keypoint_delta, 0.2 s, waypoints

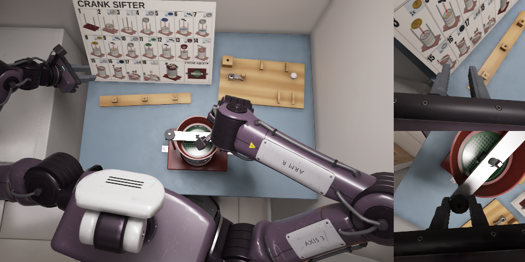R 76 879 205, 0 100 0, -67 0 74, 29. L -350 984 435, 52 78 36, 58 0 -82, 29. Base. Camera 1109, 0 97 24, 100 0 0

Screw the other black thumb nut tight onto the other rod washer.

R500507500480501521519501479 L500500500 B500500500
